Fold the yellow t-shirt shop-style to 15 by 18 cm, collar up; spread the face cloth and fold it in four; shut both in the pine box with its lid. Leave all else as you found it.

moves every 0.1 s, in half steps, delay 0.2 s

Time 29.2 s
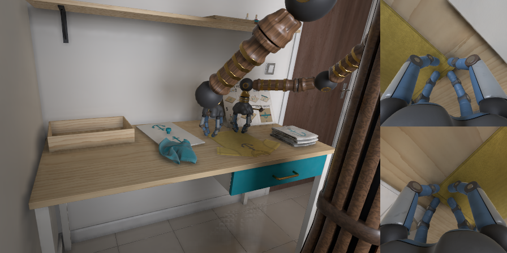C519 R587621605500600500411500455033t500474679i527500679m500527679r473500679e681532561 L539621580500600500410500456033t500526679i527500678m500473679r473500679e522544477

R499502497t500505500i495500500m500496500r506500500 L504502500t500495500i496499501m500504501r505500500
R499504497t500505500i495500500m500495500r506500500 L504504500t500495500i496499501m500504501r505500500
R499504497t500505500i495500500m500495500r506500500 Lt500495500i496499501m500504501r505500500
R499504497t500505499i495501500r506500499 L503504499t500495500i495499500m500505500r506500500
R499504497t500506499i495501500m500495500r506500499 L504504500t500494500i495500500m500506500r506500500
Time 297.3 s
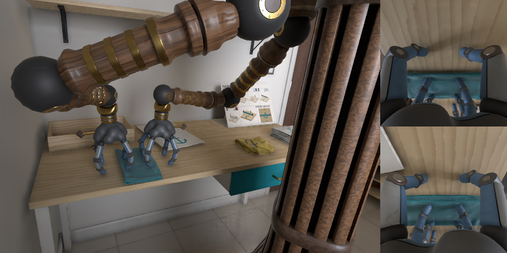C519 R471620487494600498462495407109t500436679i565500679m500565679r435500679e557561553 L430620469507600503407505537109t500565679i565500679m500435678r435500679e430524366

L502502501
Ri500500499r500501499
R502502501 Lm500500501
Rm500500499 L503502499
hold
R503502499 Lm500499500
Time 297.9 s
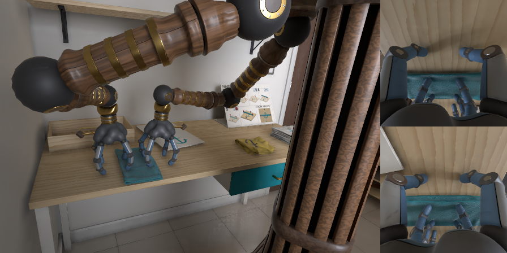C519 R471620487494600498462495408109t500436679i565500678m500565678r435500678e557561553 L430621469506600502407505537109t500565679i564500679m500436679r435500679e430524366

L503502499501500503500
R502502501501498498500i500500501 L504504500500500504500i501501501
R500504500501498496500m500500501r501501501 L504504500500500504500
R500504500502500494500 L502502501499500504500
L502504501498500506500
R503502499501500496500 Lr500500499
R503504499
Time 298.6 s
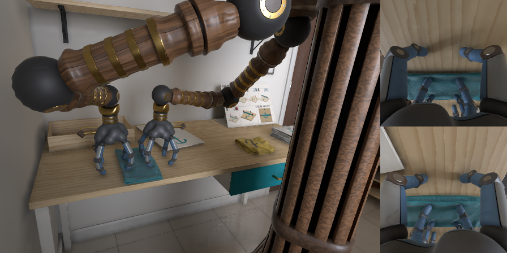C519 R471620487496600499463497407110t500436679i565500679m500565679r435500679e555560553 L430621469504600502407503537109t500565679i565500679m500436679r435500679e430523367

L503504499i499499499m499499501r499500500
hold
hold
Rt500505500i495500500m500495500r505500500 L504504500499500504500t500495500i495500500m499505500r504500501
R501504498502498494500 L506504500498500506500
R499504497t500505500i495500500 L506504500t500495500i495500500r505500500
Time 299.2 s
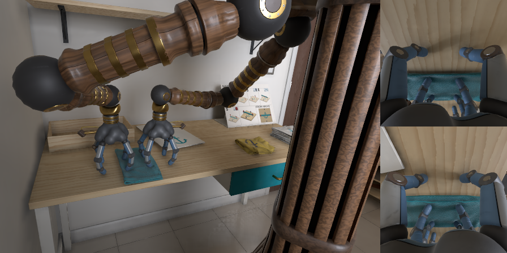C519 R471620487497600499462498407109t500436679i565500679m500565679r436500679e554560553 L430621469503600501407502537109t500565679i564500679m500435679r435500678e430523367

R499506497t500506500i494500500m500495500r505500500 L506506500t500495500i495500500m499505500r505499500
R499506497t500506500i494500500m499495500r505501500 L506506500t500495500i495500500r505499500
R499506497t500506499i494500499m499495500 L506504500t500495500i495500500m499504500
R498506499t500506499i494500499m499495500r505502500 L506504502t500495500i495500500m499504500r504499500
R498504499t500505500i495500500m499495500 L506504502t500495500i495500500m499504500r504499500
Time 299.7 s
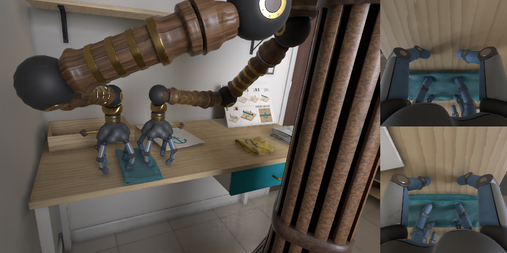C519 R470620487498600500463499407095t500445679i556500679m501560679r440498678e552560552 L431621469502600501407501537096t500556679i556500679m501441678r441501678e430523368

R499504497t500504500i496500500r504502500 L506504500t500495500i495500500r504499500
R499506497t500504500i496500500m499496500r504501500 L506504500t500495500i495500500m499504501r504499501
R499506497500500500500t500505500i495500500m499496500 L506504500t500495500i495500500r504499501
R499504497m499496500r504502500 L506506500t500495500i495500500m499504500r504499500
R499504497t500504501i496500501m498496501r503502501 L508506501t500495500i495500500m498504500r505499500
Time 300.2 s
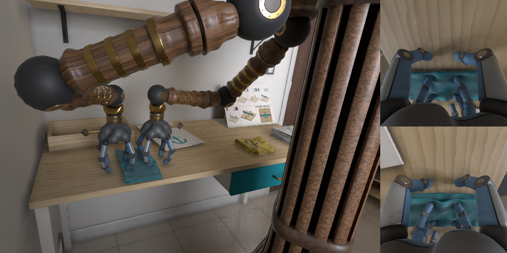C519 R469620486498600500463499407083t500453679i549500679m502555678r445498678e551560552 L432620470501600501407501537083t500548679i549500679m502445678r446501679e430523368

R497504497t500504500i495500500m498496501r503502501 Lt500495500i495500500m498504500r505499500
R497504497t500505500i495500500m499496501r503501501 L506504502500502500500t500495500i495500500m498504501r504499500
R499504497500500500500t500506500i494500500m499495501r504501501 L506504502t500495500i495500500r504499500
R499506497t500505500i495500500m499495500r504502500 L506506500500500500500t500495500i495500500m499504500r504499500
R499506497500500500500t500505500i495500500m498495500r504502500 L508504501501500498500t500495500i495500500m499504500r504499500
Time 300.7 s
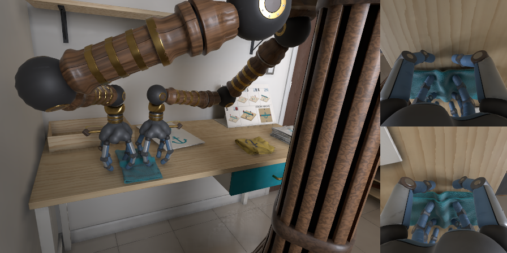C519 R468620486498600499463498407069t500460679i542500679m502549679r450498678e550560551 L433620470502600501407501538070t500540679i542500679m501450678r451501678e430524369

R499504497499500502500t500505500i494500500m498495500r505502500 Lt500495500i495500500m498504500r504499500
R498504499t500505500i495500500m498495500 L506504502502500501500t500495500i495500500m498504501r503499501
R498504499t500505500i494500500m499495500r504501501 L506504502503500499500t500495500i495500500r503499501
R499504497499500502500t500505500i494500500m499495500r504501501 L506504500t500495500i495500500m499504501r503499501
R499504497t500505500i494500500r504501501 L506504500t500495500i495500500m499504500r504499500
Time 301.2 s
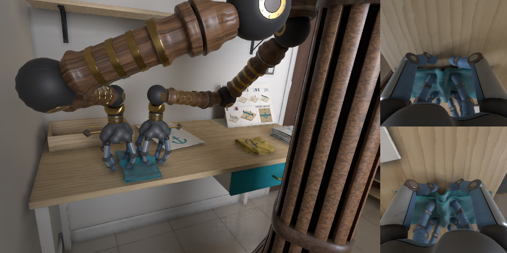C519 R467620485496600498463497407054t500468679i534500679m501542679r456499678e551560551 L434621471504600502408503538056t500532679i534500679m501456678r457501678e430524368

R499504497499500502500t500505500i494500500m499496500r505501500 L506504500501500498500t500495500i495500500m499504500r505499500
R499504497t500505500i494500500m499496501r505501500 L506504502t500495500i495500500m499504500r505499500
R499504497t500505500i494500500m499496501r505501500 L506504502t500495500i495500500m498504501
R499504497497500501500t500505499i494500499m499496500r505501500 L506502500501500498500t500495500i495500500r504499501
R499506497t500506500i494500499m499495500r505501500 L506502500t500495500i495500500m498504501r504499501
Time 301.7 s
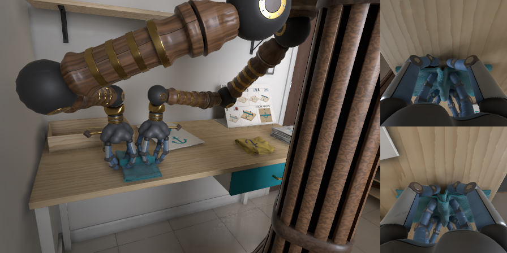C519 R466620485494600497463495407040t500476679i526500679m501536679r463499679e551560551 L435621472506600503408504538043t500524679i527500679m502462678r464501678e431525368

R499506497499500502500t500505500i494500499m499495500r504501500 L504504500501498498500t500495500i495500500m499504500r504499500
R499504497t500505500i495500500m499496500r504501500 L504504500t500495500i494500500m499504500r505499500
R501504498500500500500t500505500i495500500m499496500r504501501 L504504501500500500500t500495500i494500500m499504500r505499500
R500504500500500500500t500505500i495500500m499496500 Lt500495500i494500500m499504501
R502506501t500505500i495500500m499496501r504501501 Lt500495499i494500499m499504500r505499500
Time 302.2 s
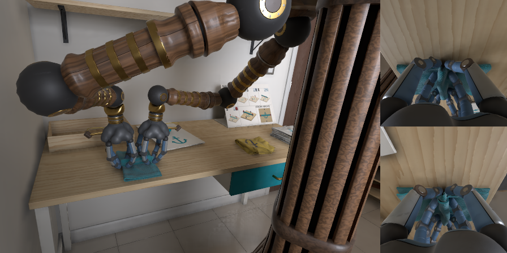C519 R465620484492600496463493407026t500484679i518500679m501529678r469499678e552561551 L437621472508600504407506537029t500516679i520500679m501468678r469501679e431526368

Rt500506499i494500499m499496500r505501500 Lt500494499i494500499m499504500r505499500
Rt500506499i493499499m499495500r505501500 L501506498t500495500i494500500m499505500r505499500
R504506500t500507499i498499499m500494500r506501500 Lt500495500i495500500r505499500
R503506499t500503499r506500500 Lt500495500i494500499m499505500r505500500
R503506499i498498498m500494499r502500499 Lt500493501i492500501m499499500r503500500
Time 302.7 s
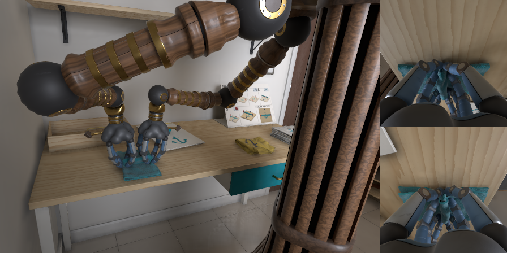C519 R464620484491600496463493407017t500488681i515502681m500524679r474500679e552561551 L437621472508600504408506538017t500510679i513500680m501473679r475500679e431526368

Rt500509495i488497494m500491496r509500496 L501506498t500493500i491501501r501500500
Rt500520489i474498485m500478487r523501487 L501506498t500493498i490501498m500502499r503500499
Rt500529481i462498473m500467477r535501477 Lt500483490i481502486m500518492r517500491
Rt500530479i460497469m500464474r536500475 Lt500472483i466502474m500531483r530500482
Rt500528480 L503508497t500465476i457503462m500538475r538501473
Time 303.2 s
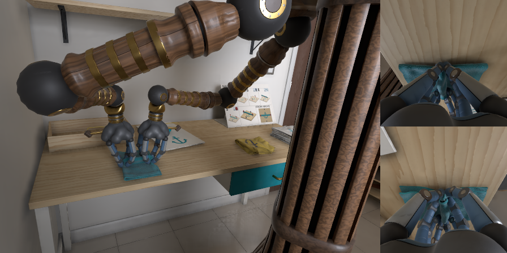C519 R464620484491600496463493407009t500492680i514503679m500520678r478501678e552561551 L436620472508600504408506538016t500508683i509497683m500473679r477500680e431526368

Li457503464r536501474
Ri461497470 Lt500468478m500535477
Li458504465r535502475
R504502500 L503502499
R504498500 L503500499
R504492500 L503492499
R504482500 L501482498
R502472501502500501500 L501472498503500499500
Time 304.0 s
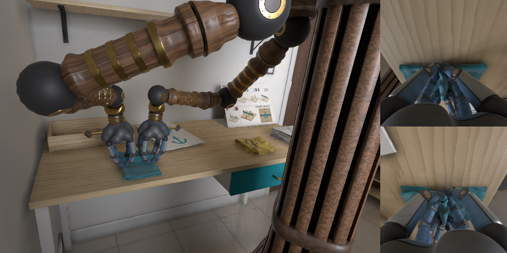C519 R464620484491600496463493407007t500493679i513503679m500520678r479502678e552561551 L437620472508600504408506538008t500505681i509496681m500477677r481498678e431526368

R502464501501500503500 L503462499
R504458500 L501456498
R504452500 L500452500
R502450501502500501500 L500452500503500499500
R502450501504500501500 L501452498
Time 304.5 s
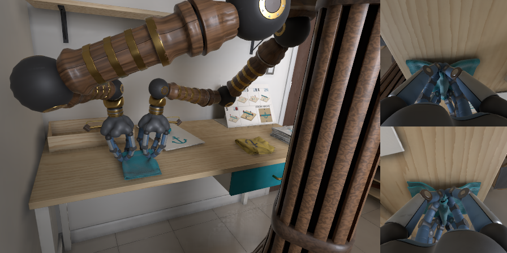C519 R465612484491599496463493407007t500493679i513503679m499520678r479502678e551559552 L436612472509600505408506538008t500505681i509496681m500477677r481498678e430523366

R504452500504502501500e477472515 L501450498504500501500
R503450499504502501500e468456526 L503450499504500501500
R504450501506500502500e463442533 L502450501504500501500
R503452503506500502500e463436535 L499450502506500502500
R500452504504500501500e465434534 L499450502506500502500e492476493
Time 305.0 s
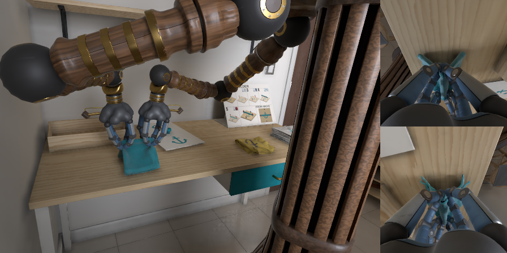C519 R465598484489599499463495407007t500493679i513503679m499520678r479502678e545552556 L436599472508599508408504538008t500505681i509496681m500477677r481498678e429517362

R501450503504500501500e465432529 L499450502504500501500
R503448503506500502500e468428528 L499450502504500501500
R503450503e469426524 L501450503506498502500
R503452503504500501500e472426523 L499452502506498502500
R503456503504500501500e473426520 L499456502504500501500
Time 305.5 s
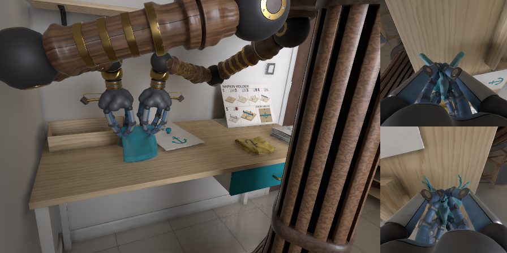C519 R464585485487599505463499407007t500493679i513503679m499520678r479502678e535533564 L436585472506599513407501538008t500505681i509496681m500477677r481498678e427511359

R501462503504500501500e480440514 L501460503504500501500
R503470503e489464506 L499468502
R503478503502500501500 L499478502502500501500
R503486503 L501486503
R502492501 L500492500
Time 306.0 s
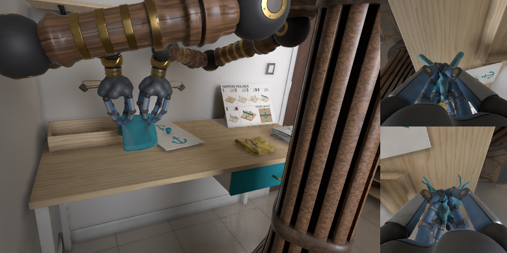C519 R464574486485599508463502407007t500493679i513503679m499520678r479502678e528516569 L435574473504599517407498537008t500505681i509496681m500477677r481498678e426506357

hold
hold
L502498501
hold
hold
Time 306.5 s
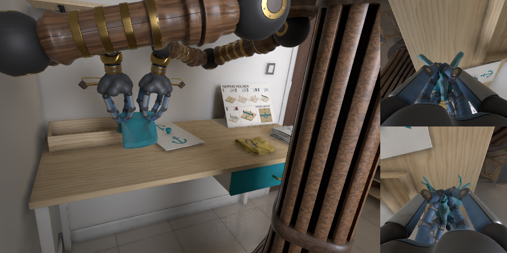C519 R464572486485599508463502407007t500493679i513504679m499519678r479502678e528515569 L435572473504598517407498537008t500505681i509496681m500477677r481498678e426505357

hold
hold
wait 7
B504497498
B512493493
B521487488
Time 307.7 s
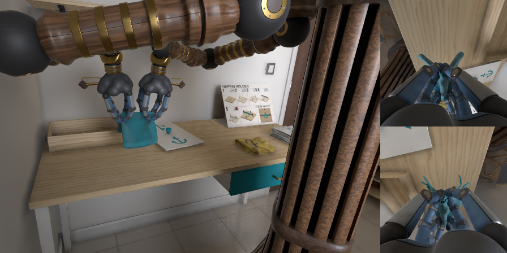C519 R464572486485599508463502407007t500493679i513504679m499519678r479502678e528515569 L435572474504598517407498537008t500505681i509496681m500477677r481498678e426505357

B528482484
B534478481
B538476478
B539476478
B537477479
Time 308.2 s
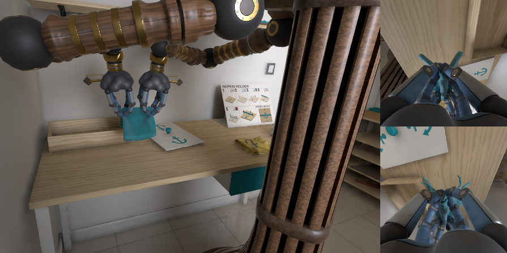C519 R460572508486599509457502410007t500493679i513503679m499519678r479502678e529515584 L431572497505598517410498543008t500505681i508496681m499477677r481498678e416505378

B533478480
B528482483
B522487487
B514492492
R502498494
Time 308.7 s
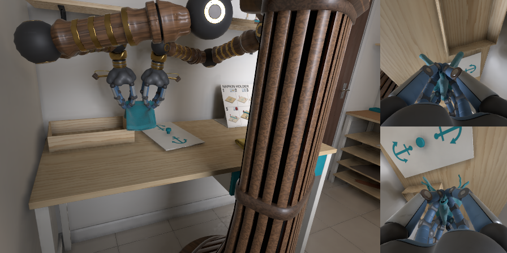C519 R457572537486599510451502413007t500493679i513503679m500520678r480502678e531515608 L427572528507598516413498549008t500505681i508496681m499477677r481498678e403505411

L500498494502500501500
hold
hold
hold
hold
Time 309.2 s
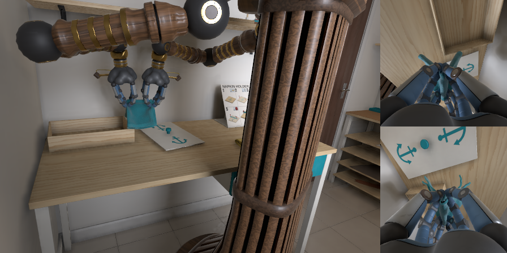C519 R457571539486599510450502413007t500493679i513503679m500520678r480502678e532515612 L427572530506598517413497550008t500505681i508496681m499477677r481498678e401505417

hold
hold
L503498497
hold
hold
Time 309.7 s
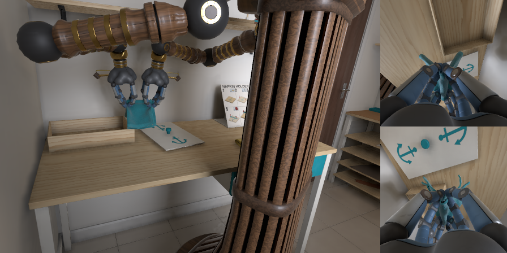C519 R457572540486599510450502413007t500493679i513503679m500520678r480502678e532515612 L426572531507598516413497550008t500505681i508496681m499477677r481498678e401505417

hold
hold
L502498501
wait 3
R499498497 L499500497
R496498494 L496500494
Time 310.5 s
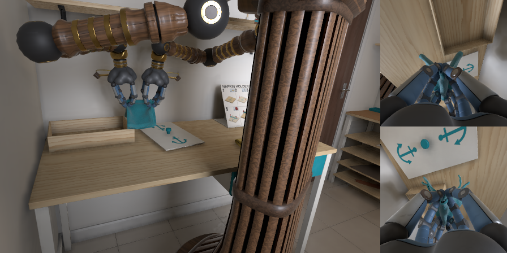C519 R457572540486599510450502413007t500493679i513503679m500520678r480502678e532515612 L427572531506598517413497550008t500505681i508496681m499477677r481498678e401505417

R490500487499498502500 L491500486499498502500
R486500482499498504500 L485498479499498504500
R477500476496498505500 L479498472496496505500
R471500469496496505500 L472500468496496505500
R464502465497494507500 L466500461496496505500
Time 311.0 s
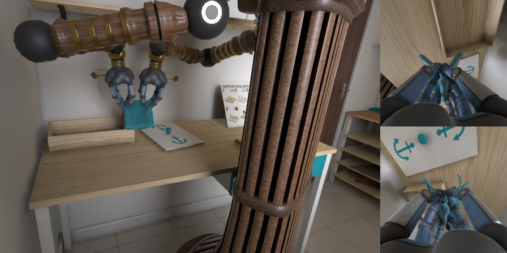C519 R453572536485598509451501413007t500493679i513503679m500520678r480502678e529515611 L423572528505599516413496549008t500505681i508496681m499478677r481498678e401505414

R460502461497494507500 L462498455495494507500
R457502457494494509500e468504477 L459498452494494509500e503482465
R455502457494494509500e469504475 L457500451494496509500e503480465
R455502457494494509500e470508473 L459500452494494509500e503484465
R455504457494494509500e472510474 L459500452494494509500e504486467
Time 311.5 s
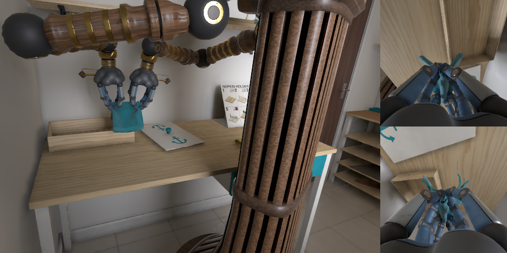C519 R442572526479598504456495411007t500493679i513503679m499520678r480502678e521516605 L412572515498599512411493545008t500505681i509496681m499478677r481498678e402501405

R455506457494494510500e474510473 L458500454495494507500e504488467
R457506457494494510500e476510473 L458500454495494507500
R457506457494494509500e476510473 L458500454493494508500
R457508457494494509500e477512472 L458500454493494508500
R457510457494494510500e480516473 L459504452493494508500
